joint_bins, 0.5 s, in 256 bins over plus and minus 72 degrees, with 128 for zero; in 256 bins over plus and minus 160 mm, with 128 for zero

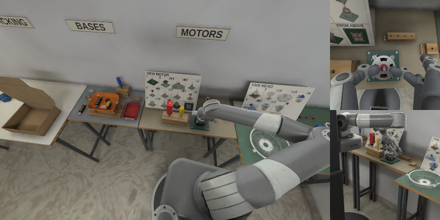R joints 60 82 74 134 81 -80 11, 549 32 105, 43 0 -90, 6 -100 3, 23, tips 0 -25 159, 30 100 173, 0 22 160, -30 100 173. Torso joints 848. Base. Camera 9 175 905, 54 14 -83, 26 -97 0

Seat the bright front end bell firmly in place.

134 119 139 138 141 126 130 48 128 127 127 128 140 120 128 128 128 128 140 120 128 128 128 128
